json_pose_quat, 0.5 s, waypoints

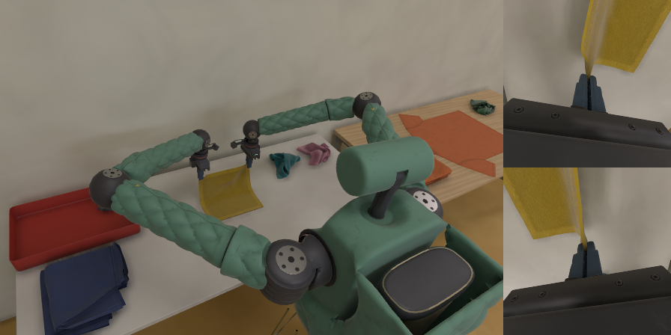R 808 -66 946, 0 0 -100, 100 1 0, 3. L 806 188 960, 0 0 -100, -100 -1 0, 2. Base. Camera -257 600 1990, 64 -41 -65, -48 -88 9
{"right": {"position": [0.808, -0.066, 0.946], "rotation": [0.000, -0.705, -0.709, 0.000], "gripper": 0.003}, "left": {"position": [0.806, 0.188, 0.960], "rotation": [0.001, -0.711, 0.704, -0.002], "gripper": 0.002}, "base": [0.000, 0.000, 0.000]}

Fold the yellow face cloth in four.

{"right": {"position": [0.810, -0.066, 0.946], "rotation": [0.002, -0.706, -0.709, -0.001], "gripper": 0.001}, "left": {"position": [0.808, 0.188, 0.959], "rotation": [-0.003, -0.715, 0.699, 0.000]}}
